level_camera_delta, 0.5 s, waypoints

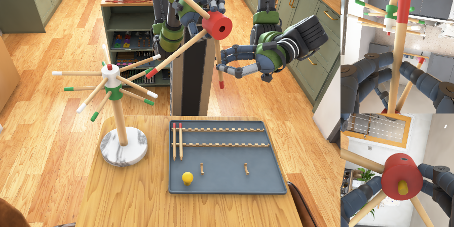R 98 277 595, 38 -8 -92, 26 -95 19, 42, tips 0 -25 144, 12 33 147, -12 34 146. L 137 383 585, -97 24 10, -8 8 -99, 5, tips 0 11 144, 12 -12 146, -12 -12 146. Base. Camera 1762, 0 69 72, 100 0 0

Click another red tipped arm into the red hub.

R500496500502499501485t500527489i500472491m500472493 L500506500501500502495t500473484i500524488m500522488 B500499500
